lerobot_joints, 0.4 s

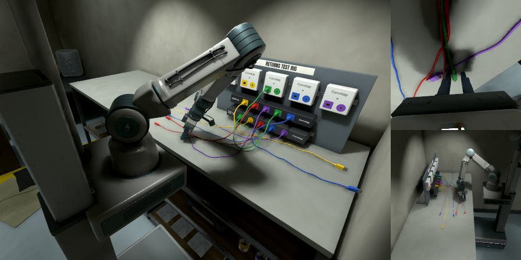R joints 33 58 52 127 -42 31 -78, 390 149 15, -24 35 -91, -82 -57 0, 24. Torso joints 594. Base. Camera -162 -503 551, 60 62 -51, 72 -69 2
{"j1.pos": 33.2, "j2.pos": 57.5, "j3.pos": 52.3, "j4.pos": 126.5, "j5.pos": -41.7, "j6.pos": 30.8, "j7.pos": -78.1, "grip.pos": 22, "t1.pos": 594.4, "forward.pos": 0.0, "left.pos": 0.0, "turn_left.pos": 0.0}

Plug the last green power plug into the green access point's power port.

{"j1.pos": 32.7, "j2.pos": 58.2, "j3.pos": 51.6, "j4.pos": 126.0, "j5.pos": -42.2, "j6.pos": 30.5, "j7.pos": -78.2, "grip.pos": 0, "t1.pos": 593.6, "forward.pos": 0.1, "left.pos": 0.0, "turn_left.pos": 0.0}
